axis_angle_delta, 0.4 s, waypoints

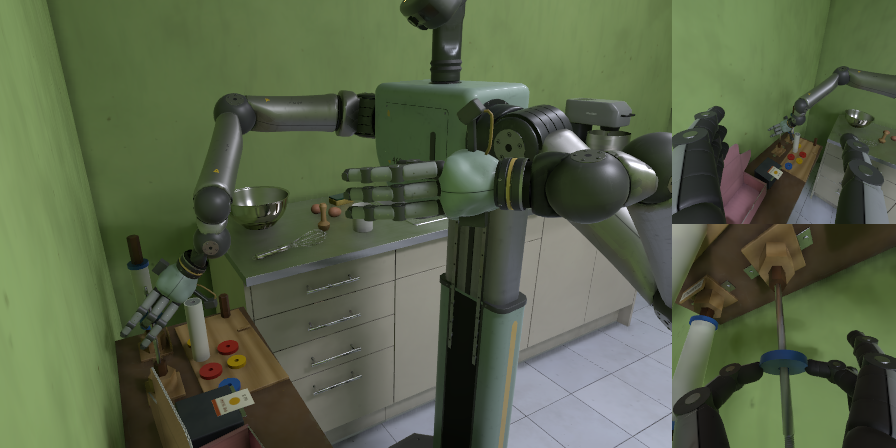R 694 -215 197, 61 -31 -73, 48 88 3, 42, tips 0 -31 129, 23 77 145, 0 29 130, -23 78 145. L 432 286 569, 46 -88 -7, -89 -46 0, 126, tips 0 76 145, 23 -74 147, 0 -74 147, -23 -74 147. Base. Camera 788 753 728, -48 -80 -35, -85 53 -4

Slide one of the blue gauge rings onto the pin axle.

right position: 0.1 0.0 -5.7; rotation: -0.49 -0.87 0.00 5.1; gripper: 2.7; thumb: 0.0 0.5 -0.1; index: 0.0 0.0 0.0; middle: 0.0 -0.8 -0.2; ring: 0.0 0.0 0.0
left position: 0.0 0.0 0.0; rotation: 0.56 -0.83 0.05 0.1
base: 0.0 0.0 0.0
